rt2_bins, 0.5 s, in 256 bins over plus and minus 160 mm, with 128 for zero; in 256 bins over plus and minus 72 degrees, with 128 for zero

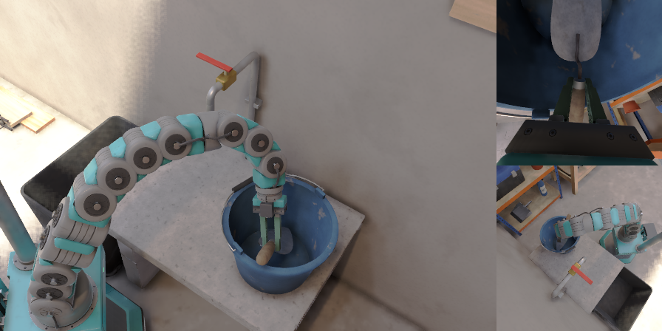R 616 -27 187, -1 -53 -85, 89 -39 24, 22. Camera 371 -659 1298, 16 63 -76, 98 -19 5

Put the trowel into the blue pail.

0 130 131 112 126 129 128 254
